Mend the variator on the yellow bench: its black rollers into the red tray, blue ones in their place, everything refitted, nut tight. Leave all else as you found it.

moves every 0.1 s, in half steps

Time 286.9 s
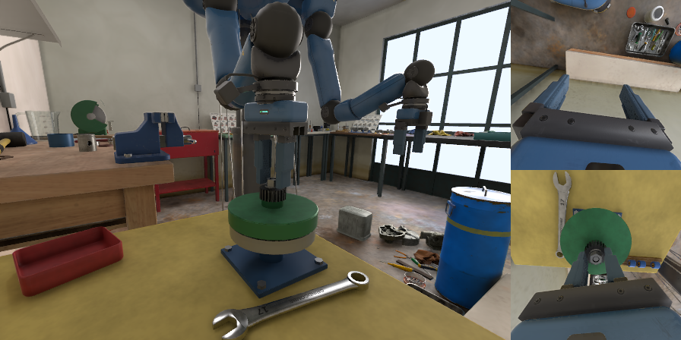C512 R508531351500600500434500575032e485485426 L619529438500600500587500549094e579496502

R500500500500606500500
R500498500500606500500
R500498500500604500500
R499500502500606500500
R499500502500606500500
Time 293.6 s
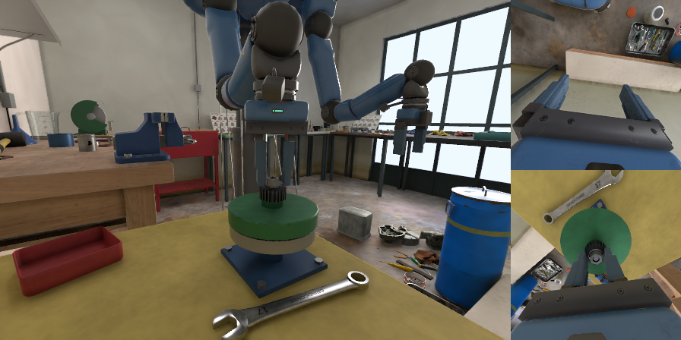C512 R508531351499600500400499494032e485486426 L619529438500600500587500549094e579496502

R500498500500566500500
R500500500500596500500
R500500500500604500500
R500500500500606500500
R499500502500606500500
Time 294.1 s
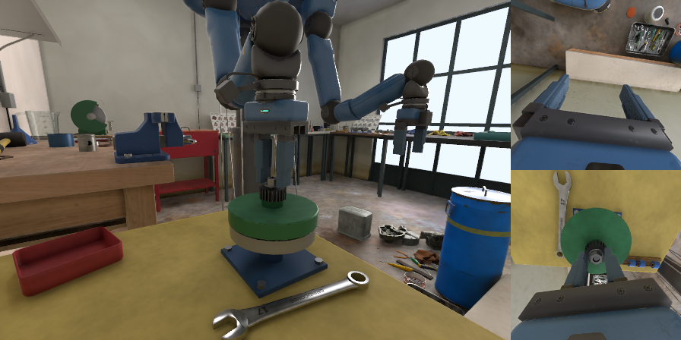C512 R508531351500600500434500575032e485485426 L619529438500600500587500549094e579496502

R499498502498606499500
R500498500500606500500
R500500500500606500500
R500500500500606500500
R500500500500606500500
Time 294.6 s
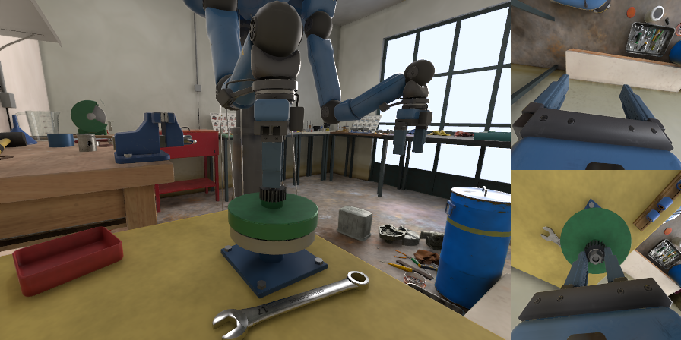C512 R508531351500600500529500596032e485486426 L619529438500600500587500549094e579496502

R500498500500606500500
R500498500500606500500
R499500502500604500500
R499500502500604500500
R500500500500606500500
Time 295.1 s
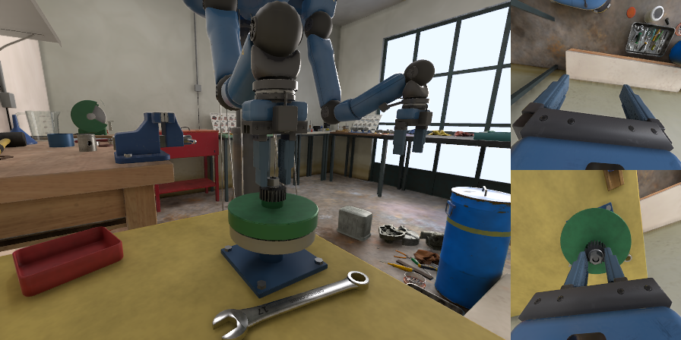C512 R508531351500600500596500527032e485486426 L619529438500600500587500549094e579496502

R500500500500606500500
R500500500500606500500
R500498500500606500500
R500498500500606500500
R499500502500606500500
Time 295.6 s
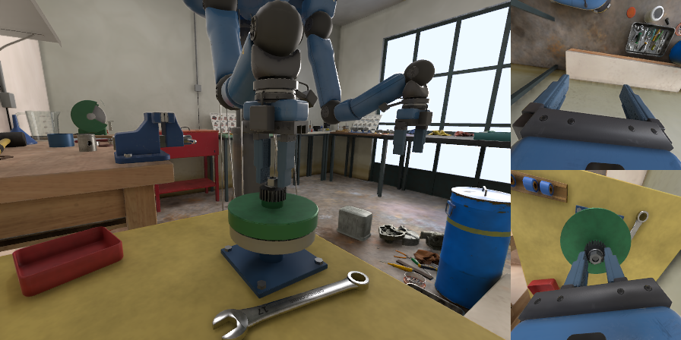C512 R508531351500600500581500441032e485485426 L619529438500600500587500549094e579496502

R499500502500606500500
R500500500500604500500
R500498500500606500500
R500498500499606502500
R500500500499606502500
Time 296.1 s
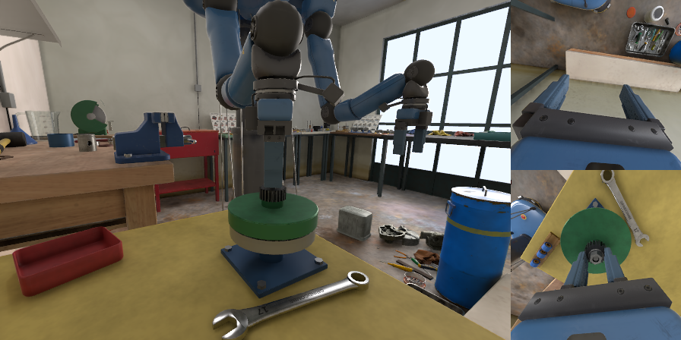C512 R508531351499600500483500401032e485485426 L619529438500600500587500549094e579496502

R500500500498580499500
R500500500498538499500
R499500502500510500500
hold
R500498500500500500468
hold
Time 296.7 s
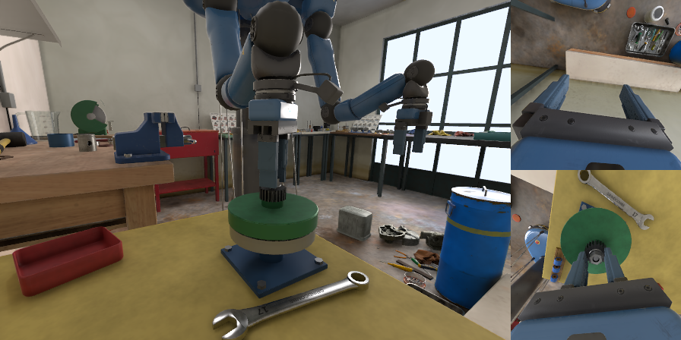C512 R508531351500600500457500410032e485486426 L619529438500600500587500549094e579496502

hold
hold
hold
hold
R500500500500476500500
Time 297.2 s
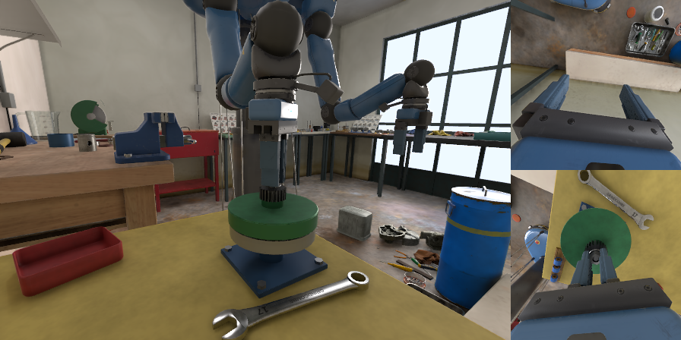C512 R508531351500600500459500409018e485485426 L619529438500600500587500549094e579496502

R500500500500432500500
R500500500500404500500
R500500500500396500500
R500500500500394500500
R498500499500394500500
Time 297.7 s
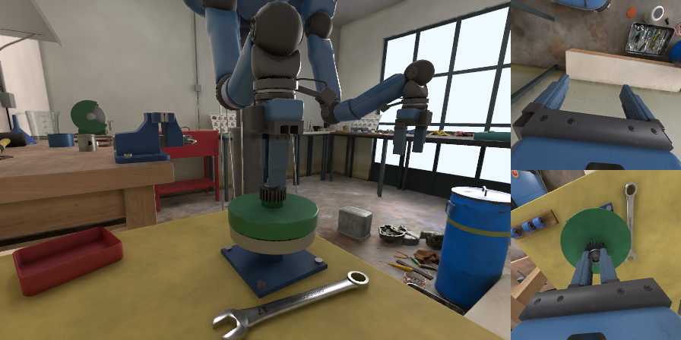C512 R508531351500600500548500412018e485486426 L619529438500600500587500549094e579496502

R498500499500394500500
R500500500502394501500
R500500500502394501500
R500500500500396500500
R500500500500396500500
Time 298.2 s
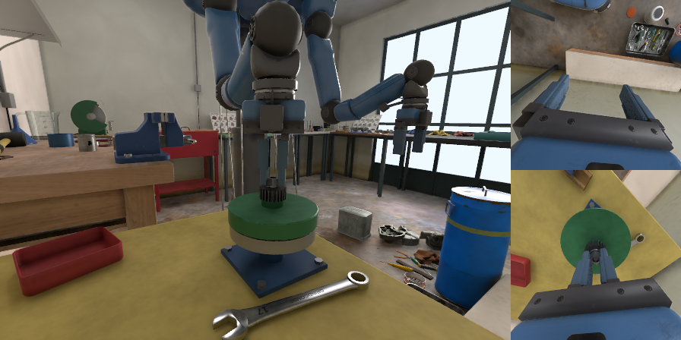C512 R508531351500600500600500493018e485486426 L619529438500600500587500549094e579496502

R500500500502394501500
R500500500502394501500
R500500500500394500500
R500500500500394500500
R500500500501394503500
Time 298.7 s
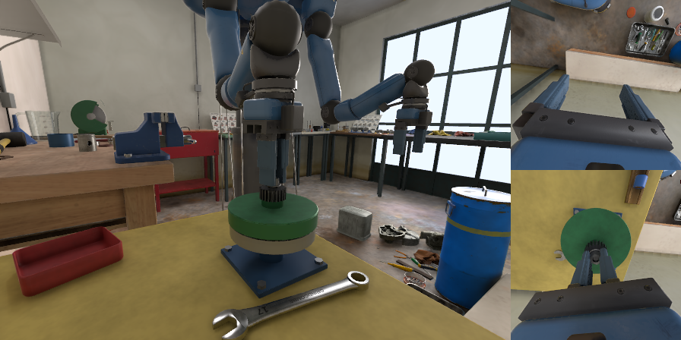C512 R508531351500600500560500580018e485486426 L619529438500600500587500549094e579496502

R500500500499394502500
R500500500500394500500
R500500500500394500500
R500500500499394502500
R500500500499394502500
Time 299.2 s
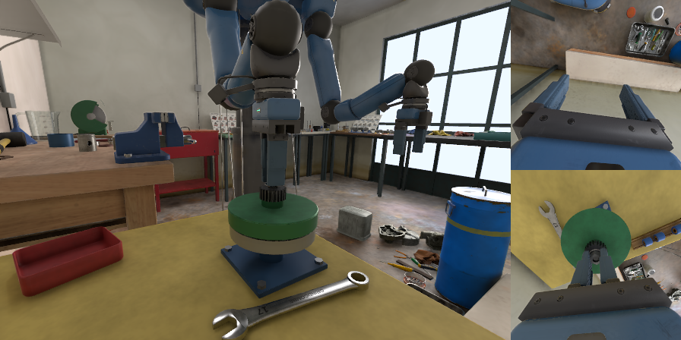C512 R508530351500600500463500593018e485486426 L619529438500600500587500549094e579496502

R500500500500394500500
R500498500500394500500
R500498500499396502500
R500496500500396500500
R500494500500394500500
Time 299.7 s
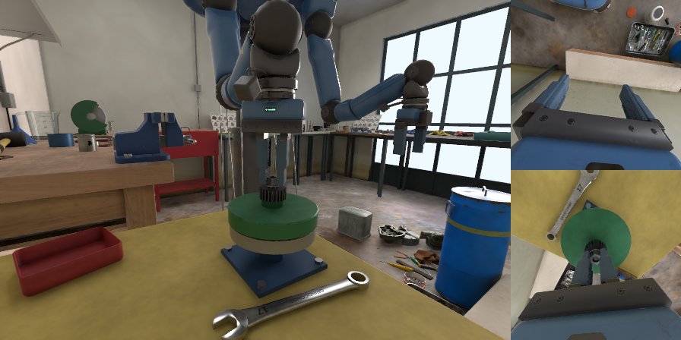C512 R508530351500600500402500519018e485485426 L619529438500600500587500549094e579496502

R500494500499418502500
R500494500500460500500
hold
hold
R499498502
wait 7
R499498502500500500514
hold
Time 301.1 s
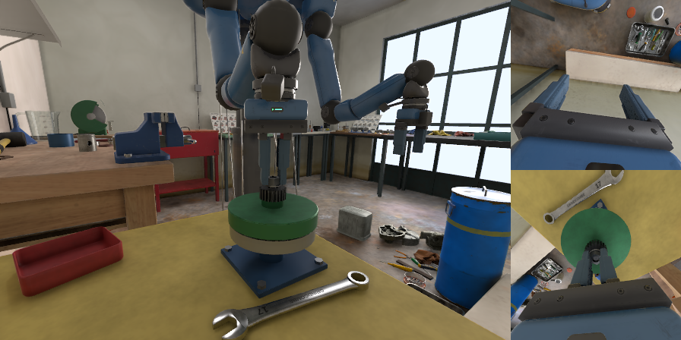C512 R508530351500600500400500492018e485485426 L619529438500600500587500549094e579496502

hold
hold
hold
R500500500
hold
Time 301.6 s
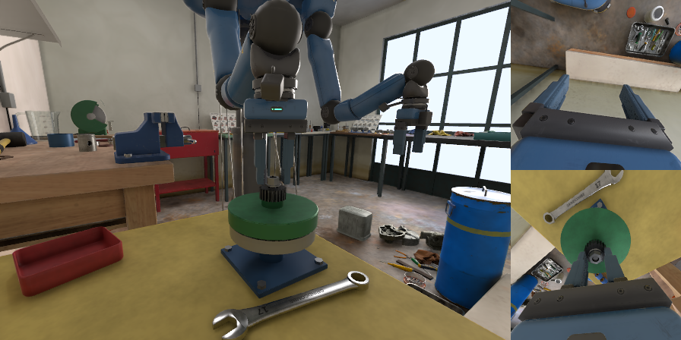C512 R508530351500600500400500492032e485485426 L619529438500600500587500549094e579496502

R500498500500528500500
R500496500500572500500
R499496502499598502500
R499498502499604502500
R499500502500606500500
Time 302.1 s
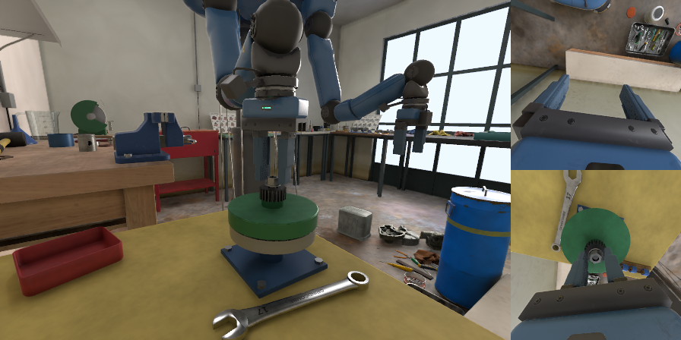C512 R508530351499600500422500562032e485485426 L619529438500600500587500549094e579496502

R500500500500606500500
R500500500500606500500
R500500500500606500500
R500500500500606500500
R500500500498606499500
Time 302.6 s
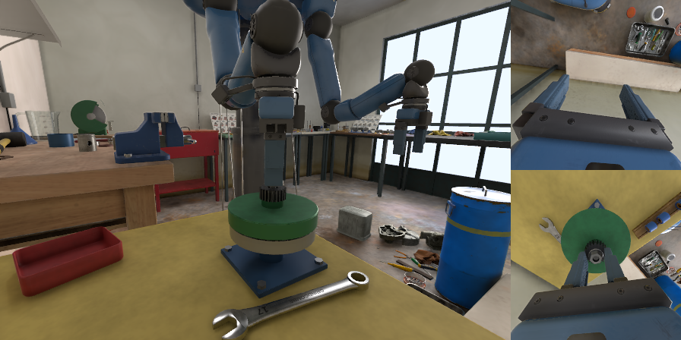C512 R508530351500600500511500599032e485485426 L619529438500600500587500549094e579496502

R500500500498606499500
R499500502500606500500
R499500502500604500500
R500500500500604500500
R500500500500606500500
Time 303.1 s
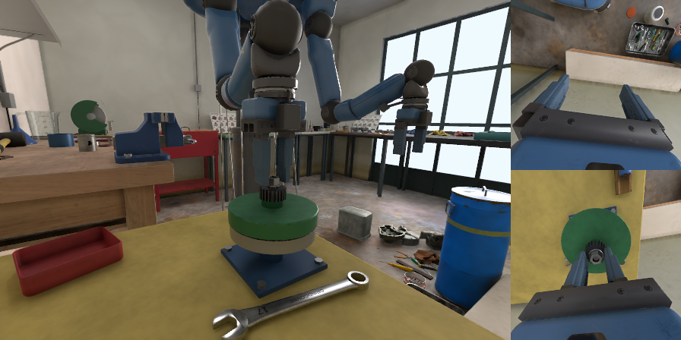C512 R508530351500600500590500544032e485486426 L619529438500600500587500549094e579496502

R500498500500606500500
R500500500500606500500
R500500500500606500500
R500500500500606500500
R500498500498606499500
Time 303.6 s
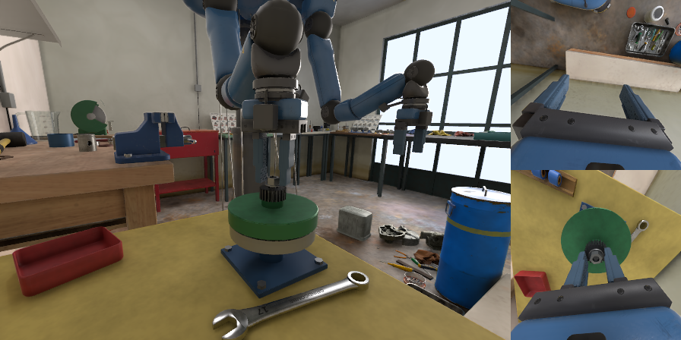C512 R508530351500600500585501447032e485485426 L619529438500600500587500549094e579496502

R500500500498604499500
R499500502500604500500
R499500502500606500500
R500500500500606500500
R500500500500606500500
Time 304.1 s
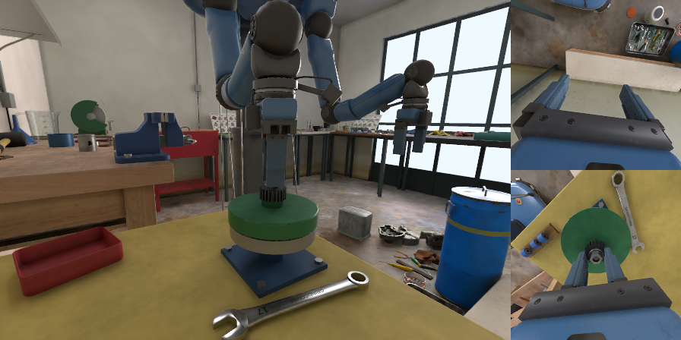C512 R508530351500600500501500400032e485485426 L619529438500600500587500549094e579496502

R500500500500606500500
R500500500500578500500
R500498500500534500500
hold
R499500502498500499468
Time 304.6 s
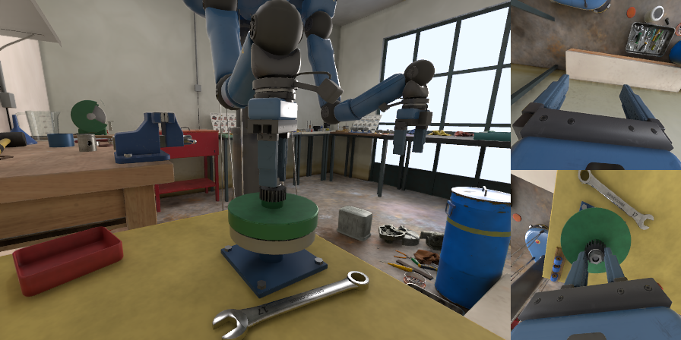C512 R508530351500600500457500410032e485485426 L619529438500600500587500549094e579496502

hold
R500500500500500500500
hold
hold
hold
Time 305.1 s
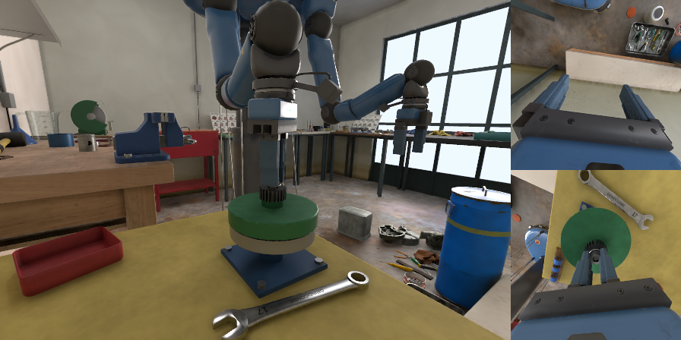C512 R508530351500600500457500410018e485486426 L619529438500600500587500549094e579496502

hold
R500498500500472500500
R500498500500428500500
R500498500500402500500
R500498500500396500500
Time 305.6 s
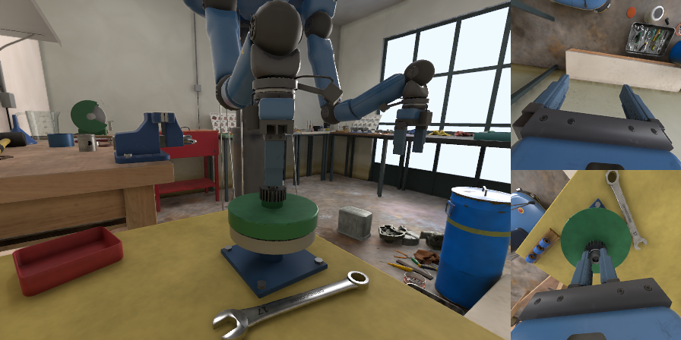C512 R508530351500600500511500401018e485486426 L619529438500600500587500549094e579496502

R500498500500396500500
R500498500500394500500
R499498502500394500500
R499498502500394500500
R499500502500394500500
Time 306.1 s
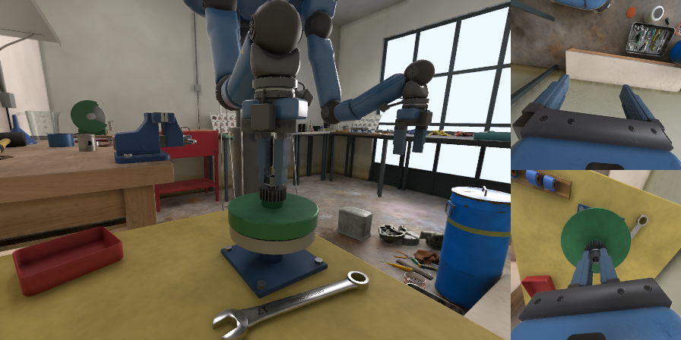C512 R508530351500600500590500456018e485486426 L619529438500600500587500549094e579496502

R500500500502394501500
R500500500502394501500
R500500500500396500500
R499498502500396500500
R499498502500394500500
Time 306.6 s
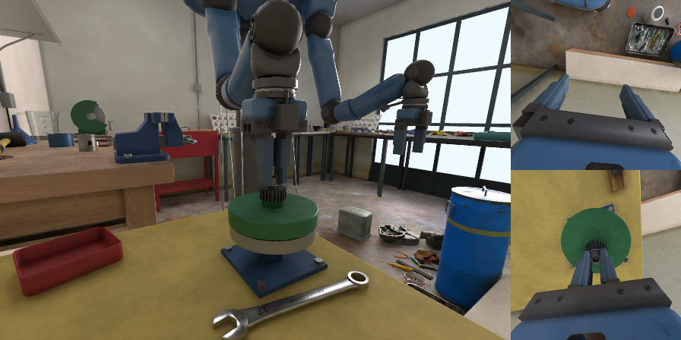C512 R508530351500600500585500553018e485485426 L619529438500600500587500549094e579496502

R500500500500394500500
R500500500500394500500
R500498500500394500500
R500498500500394500500
R500498500500396500500
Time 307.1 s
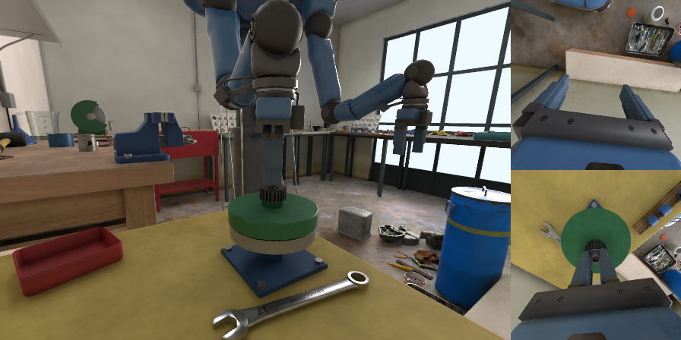C512 R508530351500600500501500600018e485485426 L619529438500600500587500549094e579496502

R499498502500396500500
R499498502500394500500
R500500500500394500500
R500500500500394500500
R500498500500394500500
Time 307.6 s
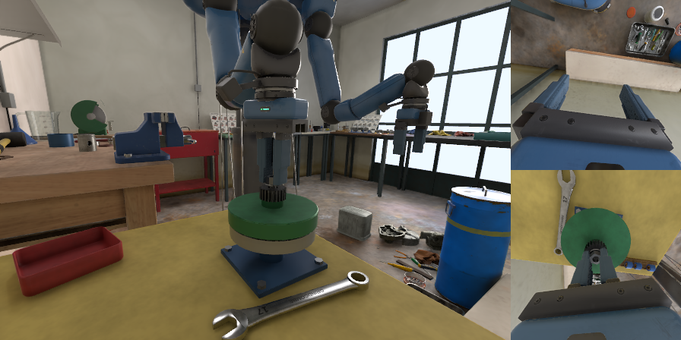C512 R508530351500600500416500555018e485485426 L619529438500600500587500549094e579496502

R499496502500394500500
R500494500500394500500
R500496500500422500500
R500498500500466500500
R499500502500492500500
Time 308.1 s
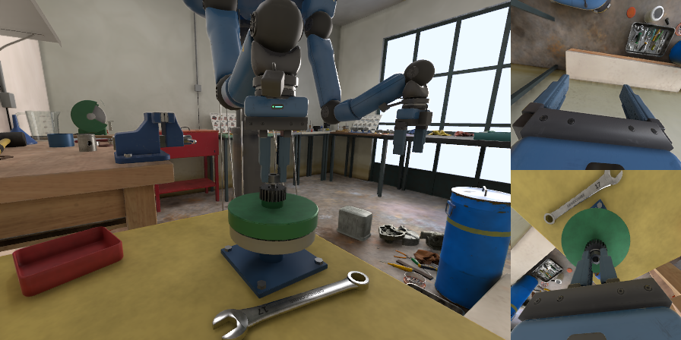C512 R508529351500600500400500492018e485485426 L619529438500600500587500549094e579496502

hold
hold
R500494500
R500486500
R495478502500510500500
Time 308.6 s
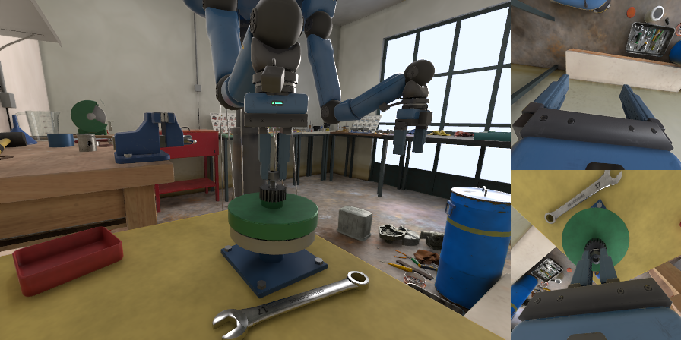C512 R508528351500600500400500493018e485485426 L619529438500600500587500549094e579496502

R488476503500524500500
R475484507500534500500
R464498508500538500500
R458512510500538500500
R458518510500536500500
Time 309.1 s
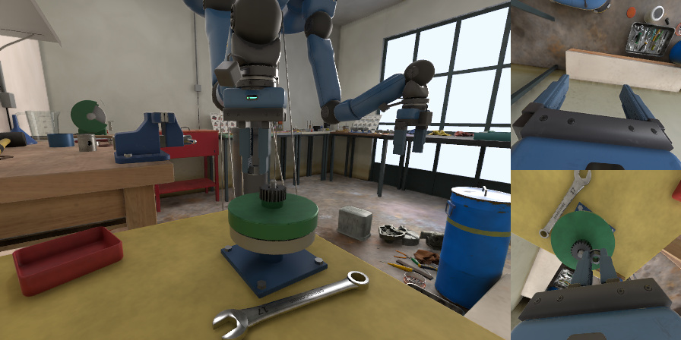C512 R500527353500600500403500526018e482487428 L619529438500600500587500549094e579496502

R461522509500536500500
R461524509500538500500
R461524509500536500500
R461524509500536500500
R461524509499536502500
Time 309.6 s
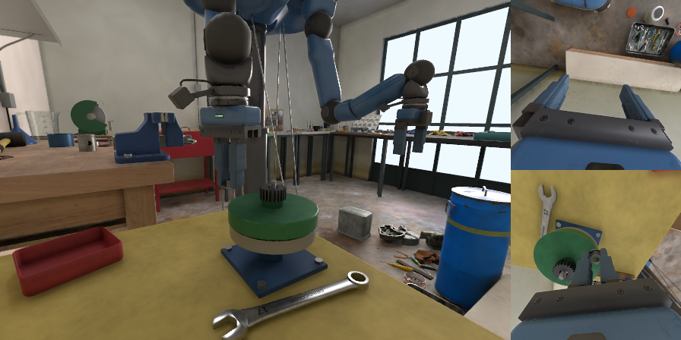C512 R489533355500600500418500558018e477490432 L619529438500600500587500549094e579496502

R461524509499536502500
R464524508500536500500
R466528509500538500500
R468532508500538500500
R469532506500536500500
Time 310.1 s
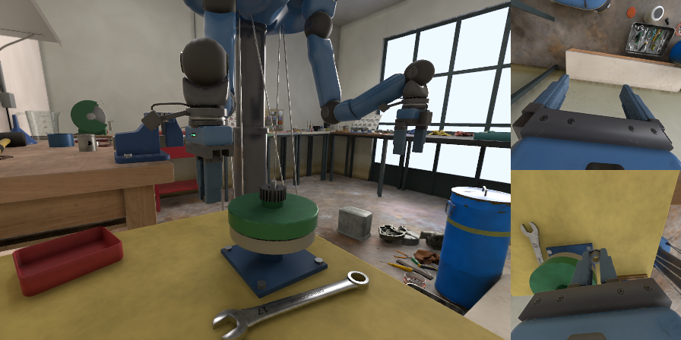C512 R479541357500600500444500583018e473492436 L619529438500600500587500549094e579496502

R471534507500536500500
R470536509500536500500
R471534507499536502500
R471534507499538502500
R475536507500538500500
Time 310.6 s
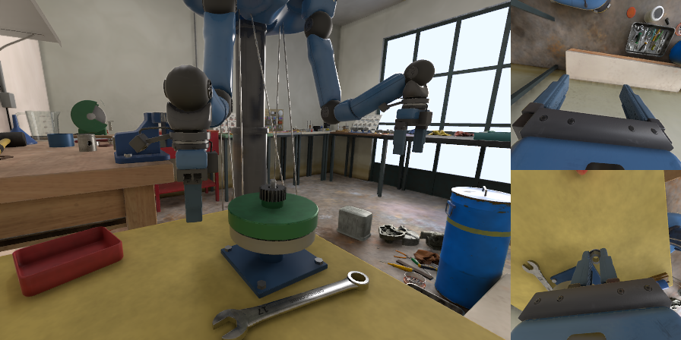C512 R471551359499600500476500597018e471493439 L619529438500600500587500549094e579496502

R478538506500536500500
R485540504498536499500
R492542503498536499500
R497538501500532500500
R500530500500524500500
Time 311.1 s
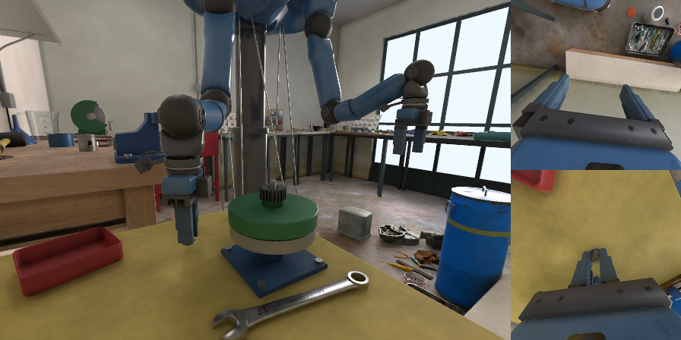C512 R468562360500600500509500600018e470494439 L619529438500600500587500549094e579496502

R500518500499514502500
R500506500500506500500
hold
hold
R500500500
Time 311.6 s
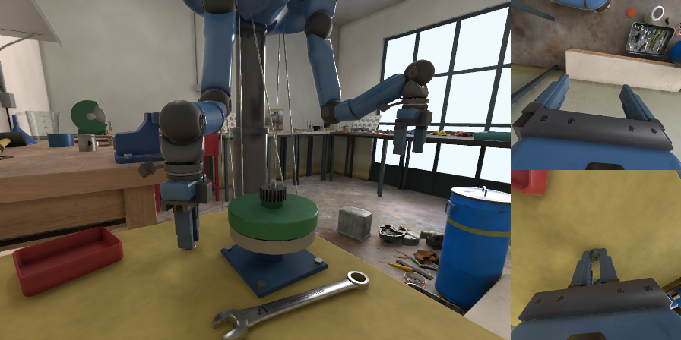C512 R468564360500600500513500599018e470493439 L619529438500600500587500549094e579496502

R502506501
R504510500
R502508501
R500502500500500500510
R500502500500500500509
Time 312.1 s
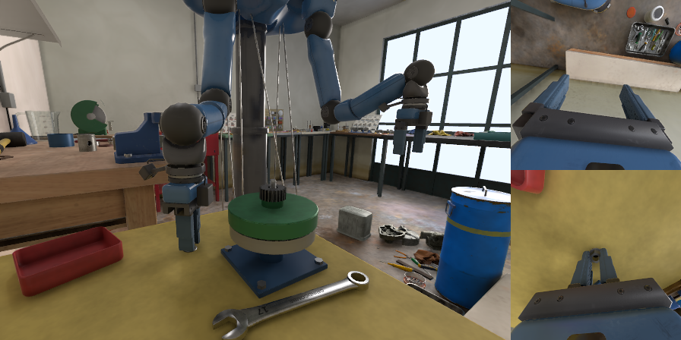C512 R469565360500600500513500599018e470493439 L619529438500600500587500549094e579496502

hold
hold
R500500500
hold
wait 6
R501500498
